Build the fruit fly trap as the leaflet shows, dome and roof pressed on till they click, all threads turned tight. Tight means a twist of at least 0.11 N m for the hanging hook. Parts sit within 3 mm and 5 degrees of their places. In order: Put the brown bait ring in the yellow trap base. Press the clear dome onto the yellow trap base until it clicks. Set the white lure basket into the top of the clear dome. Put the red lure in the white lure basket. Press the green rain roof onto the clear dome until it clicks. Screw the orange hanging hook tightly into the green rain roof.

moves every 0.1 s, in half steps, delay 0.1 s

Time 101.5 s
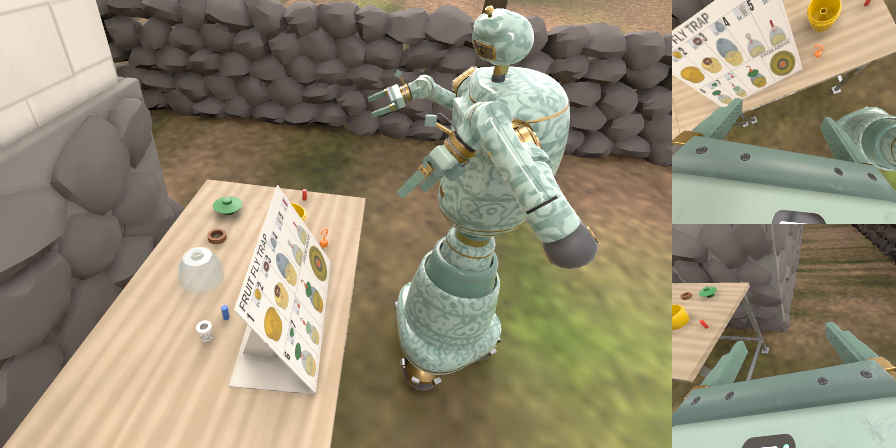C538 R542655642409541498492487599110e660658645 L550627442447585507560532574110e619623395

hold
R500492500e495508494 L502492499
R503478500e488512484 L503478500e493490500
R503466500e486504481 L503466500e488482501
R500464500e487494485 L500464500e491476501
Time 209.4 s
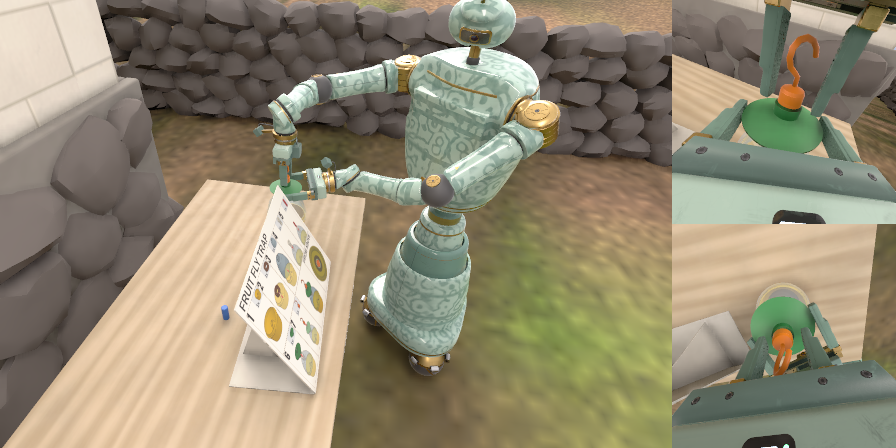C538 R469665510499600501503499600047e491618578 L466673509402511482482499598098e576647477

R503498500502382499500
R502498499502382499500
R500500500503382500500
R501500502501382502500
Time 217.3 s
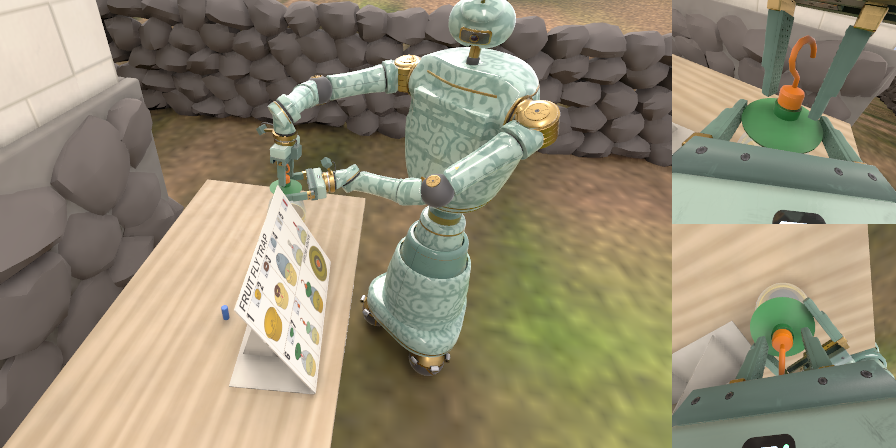C538 R469665510499600501521499598047e491618578 L466673509402511482482499598098e576647477

R502498499503382500500
R503500500502382499500
R501500502502382499500
R500500500501384502500
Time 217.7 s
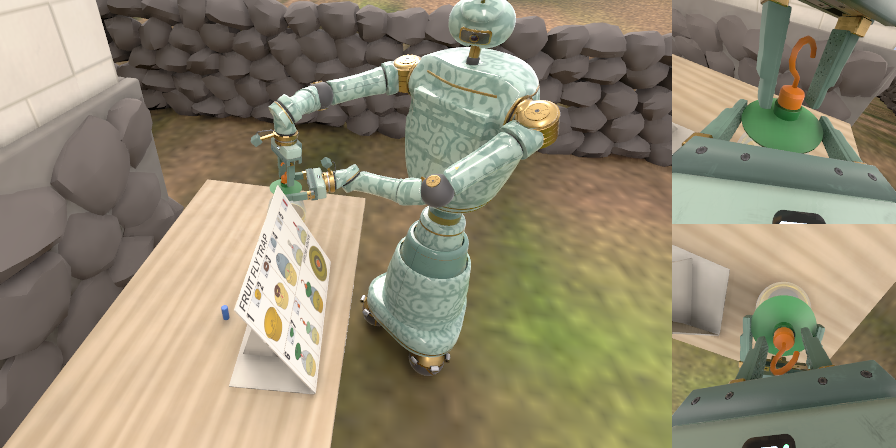C538 R469665510499600501440499580047e492623577 L466673509402511482482499598098e576647477

R500498500501382502500
R502498499503382500500
R500498500502384499476
R501500502502412499500
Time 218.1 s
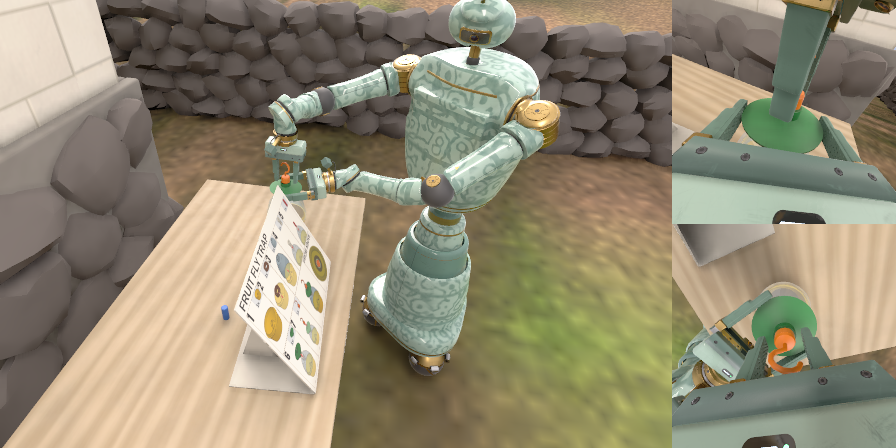C538 R469665510498600501402498517047e494627575 L466673509402511482482499598098e576647477

R501500502500458500500
hold
R503500500500500500500
hold
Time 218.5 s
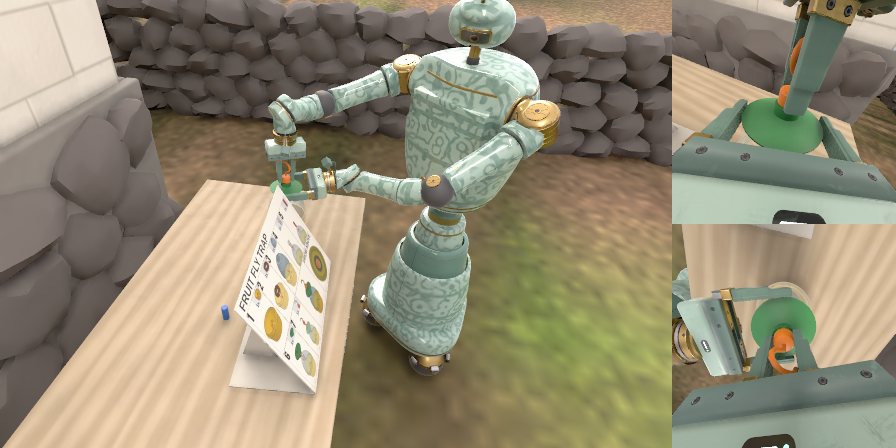C538 R469665510499600501406499467026e495629575 L467673509402510482482499598098e576647477

hold
R503500500500546500500
R503500500498594501500
R503500500498614501500
R503500500497614500500
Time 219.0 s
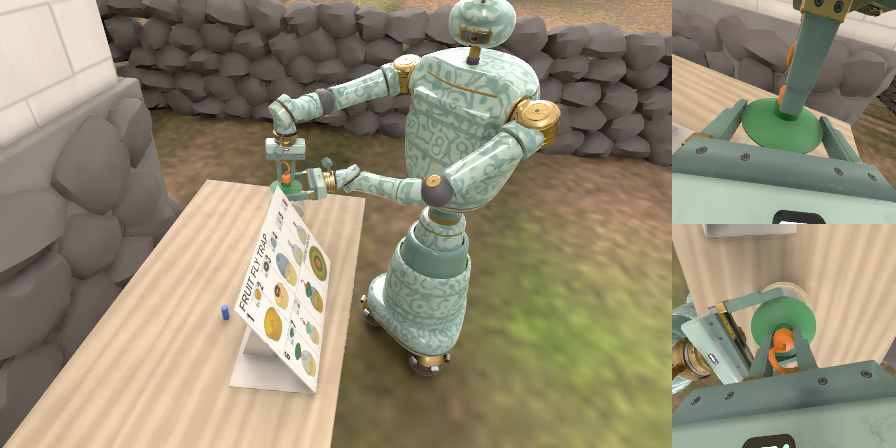C538 R469665510498600501400498499026e494627576 L467673509402511483482499598098e576647477

R502500499497616500500
R502500499497614500500
R503500500498614501500
R503500500498614501500
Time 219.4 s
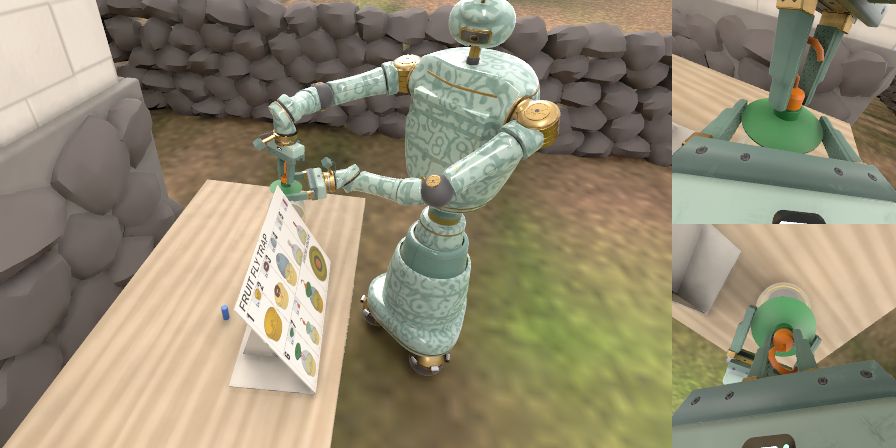C538 R469665510499600501432499573026e492622577 L467673509402511482482499598098e576647477

R503500500497612500500
R503500500499612498500
R503500500500614500500
R503500500498614501500
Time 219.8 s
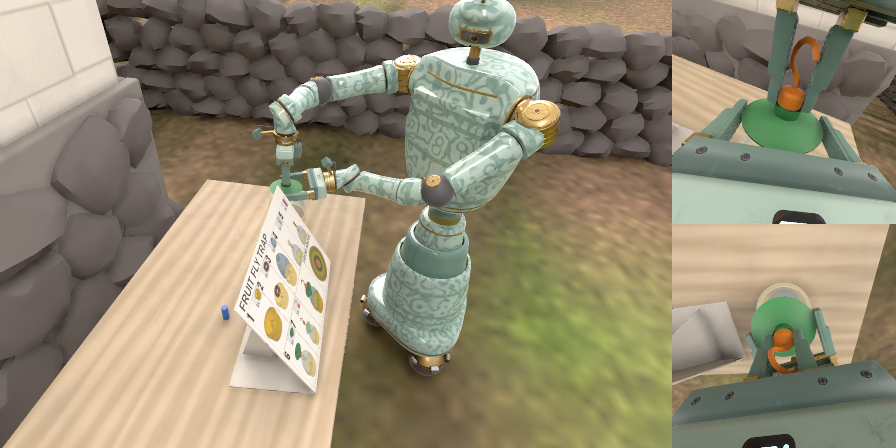C538 R469665510499600501507499600026e491618578 L467673509402511483482500598098e576647477

R501500502498612501500
R501500502499612498500
R501502502499614498500
R504502502498614501500
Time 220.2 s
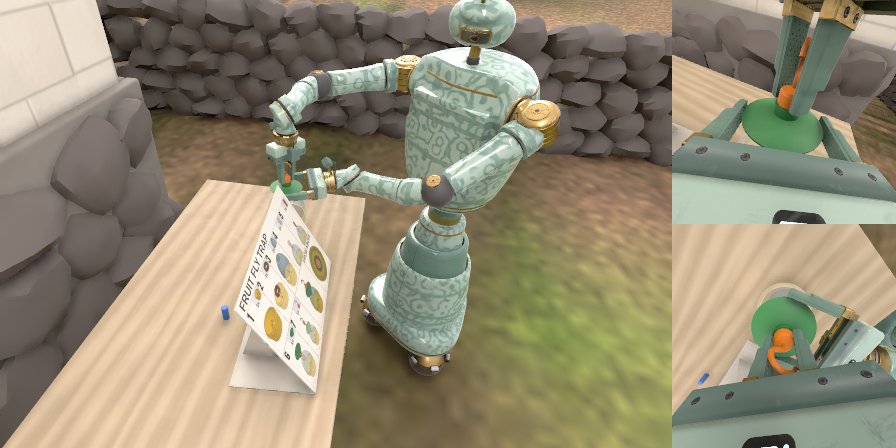C538 R469665510498600501572501570026e491614578 L467673509402510483482500598098e576647477

R504502502498614501500
R504502502499614498500
R502502503499614498500
R504502502500610500500
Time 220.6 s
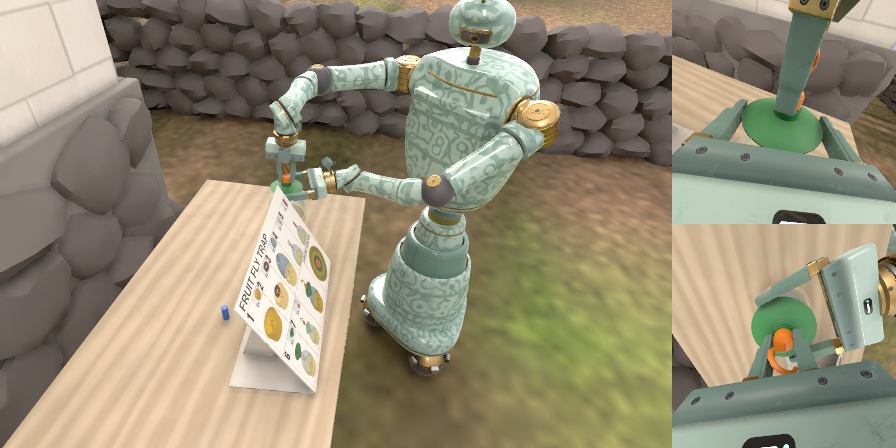C538 R469665510498600501599502484026e490609579 L467673509402510483483500598098e577647477

R504502502500590500500
R504502502499568498500
R503502500499556498500
R503502500500554500500
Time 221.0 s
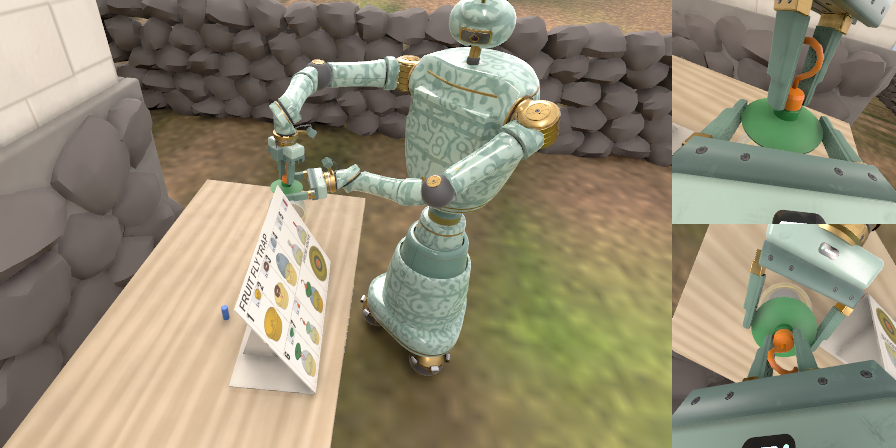C538 R469665510499600501567502426026e490606579 L467673509402510483483500599098e577647477

R503502500500554500500
R504502502500550500500
R503502500501534502500
R503502500
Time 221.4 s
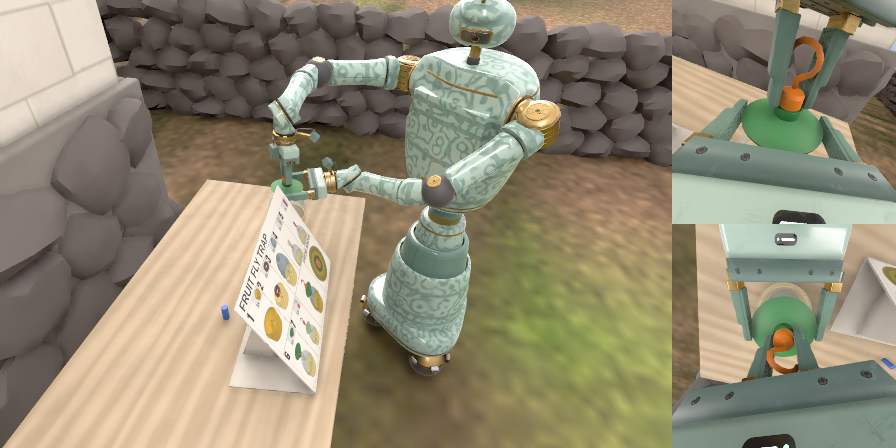C538 R469665510499600501535501407027e490604578 L467672509402510484484499599098e577647476

hold
hold
R500500500500500500500
hold
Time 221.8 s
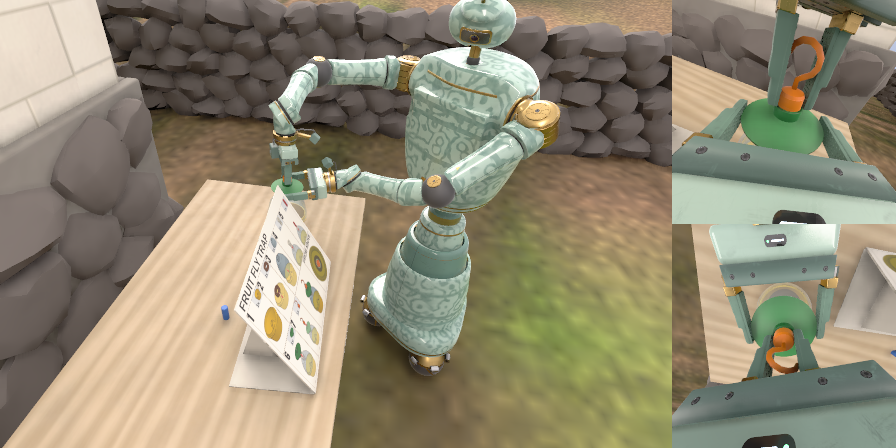C538 R469665510499600501530502405028e490603578 L467672509402510484484499599098e577647476

hold
hold
R500500500500500500500
hold
hold
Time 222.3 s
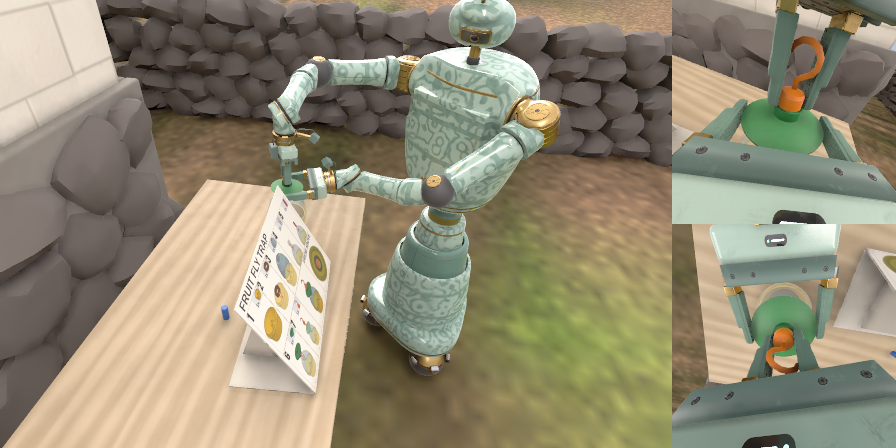C538 R469665510499600501531502405028e490603578 L467672509402511484484499599097e576647476

hold
hold
R503498500500502500529
hold
hold
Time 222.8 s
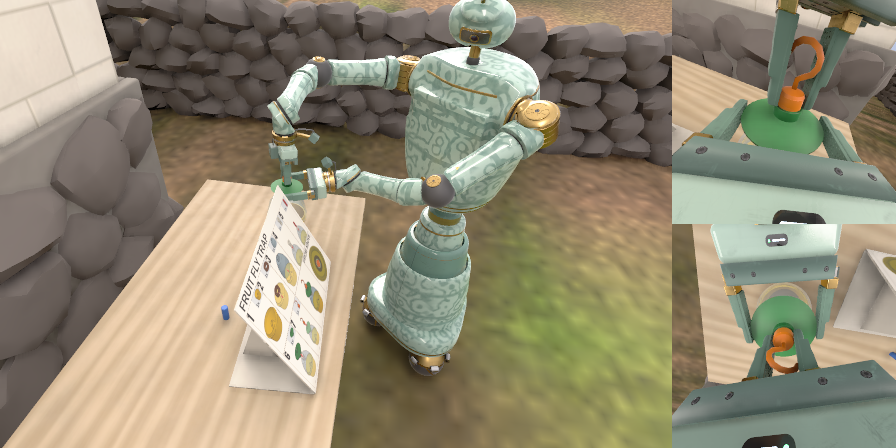C538 R469665510500600501532501405027e490603578 L467673509402511484484499599097e576647476

hold
L503498500500500500512
hold
hold
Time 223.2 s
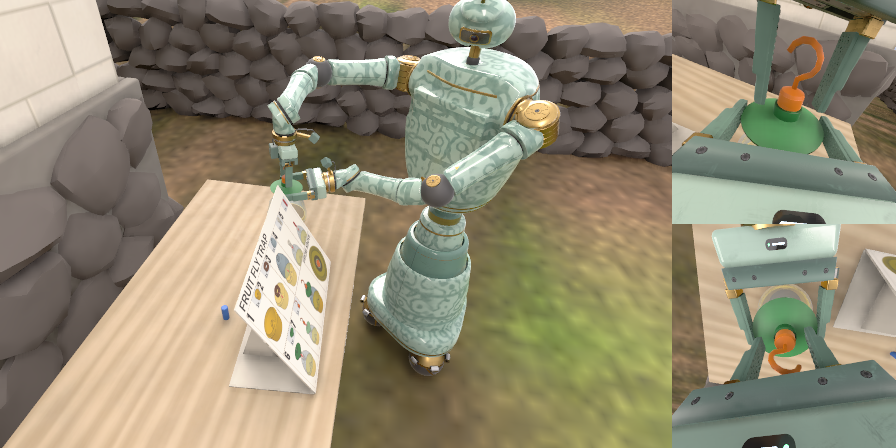C538 R469665510500600501531501405056e490603578 L466673509402511482482500598097e576647477

hold
R501496502 L500500500
R503488500500504503500
R503470500 L507498503
R503450500 L516496506
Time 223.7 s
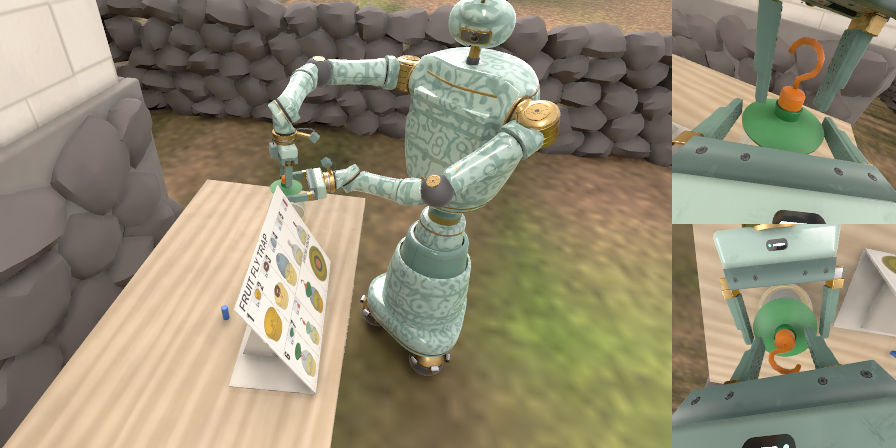C538 R469664510499600501530501405056e490603578 L466673509402511482482500598109e576647477

R503438500 L531496505
R503430500 L549494509
R501430502 L561494510
R501432502 L568492513
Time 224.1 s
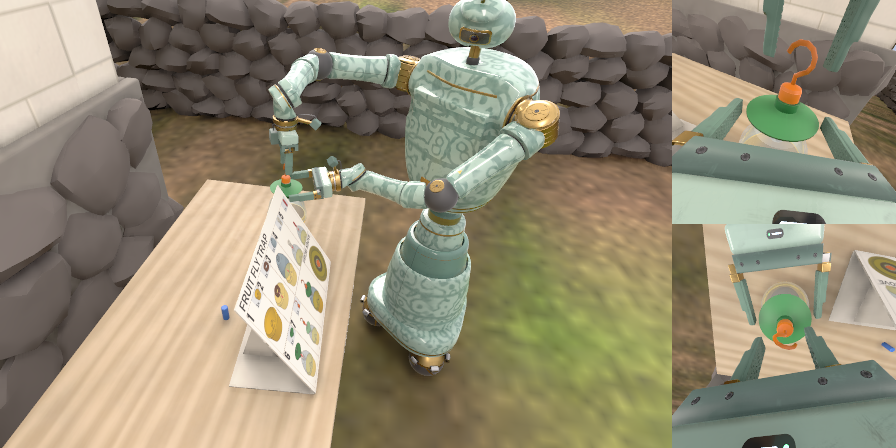C538 R469652510498600501529501404056e491596579 L473672510402511482482499598109e580650473

R500444500 L568492513
R500460500 L564492511
R501478502 L556494509
L539494506
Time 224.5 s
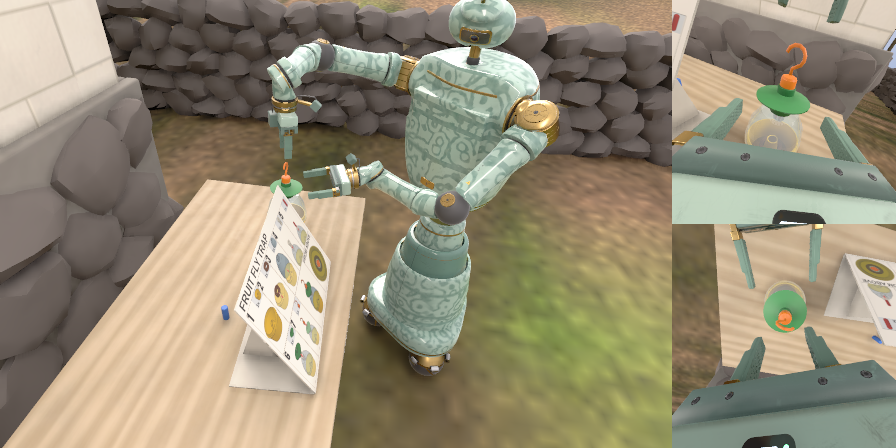C538 R469640510499600501529501404056e492590578 L487670512402511482482499598109e587655467

R500498500 L522496504
hold
hold
R503498500
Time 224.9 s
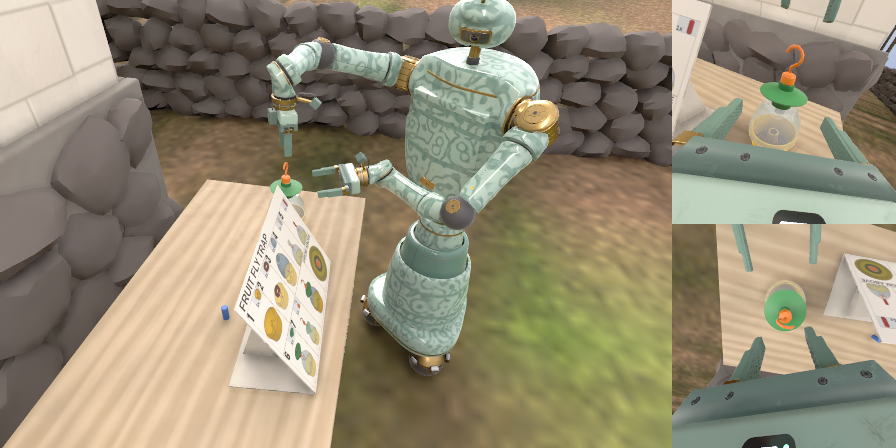C538 R469639510499600501529501404056e492589578 L492670513402511482482499598109e590657466

hold
hold
hold
hold
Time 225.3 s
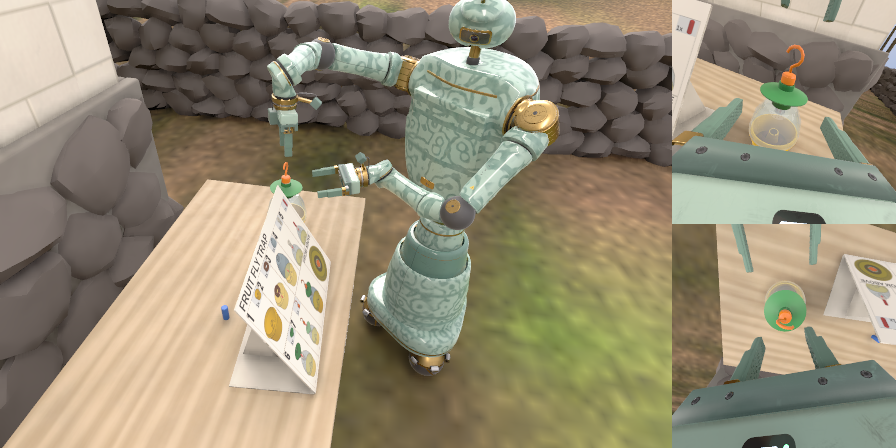C538 R469639510499600501529501404056e492589578 L492670513402511482482499598109e590657466

hold
hold
hold
hold
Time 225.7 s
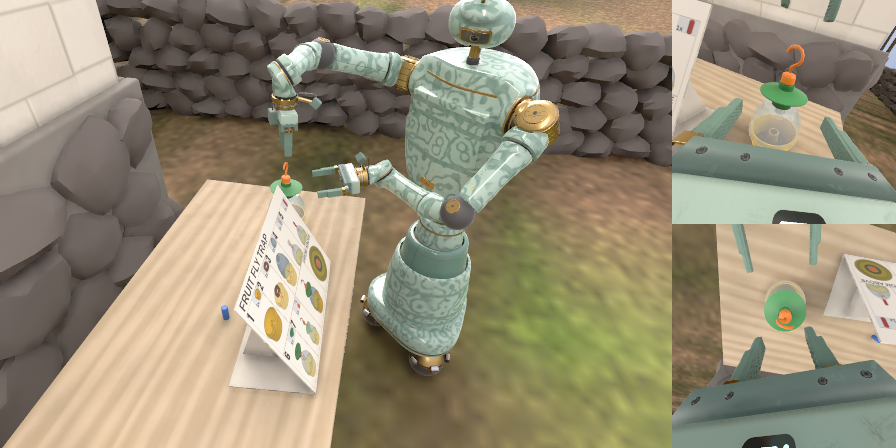C538 R469639510499600501529501404056e492589578 L492670513402511482482499598109e590657466

hold
hold
hold
hold
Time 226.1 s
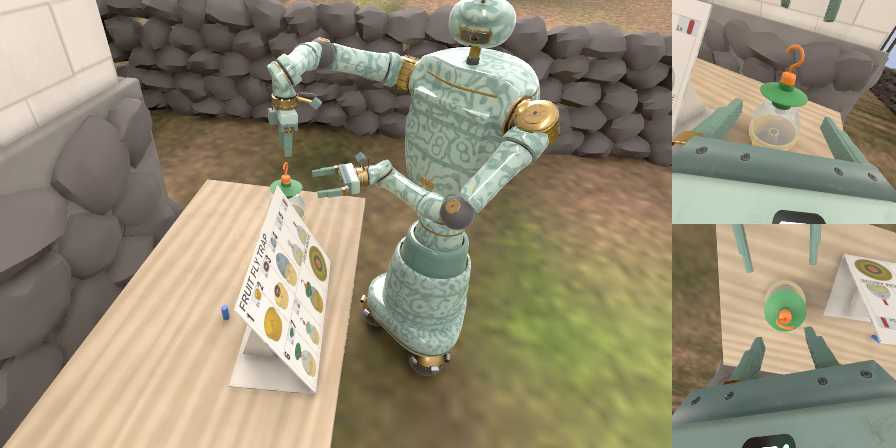C538 R469639510499600501529501404056e492589578 L492670513402511482482499598109e590657466

done
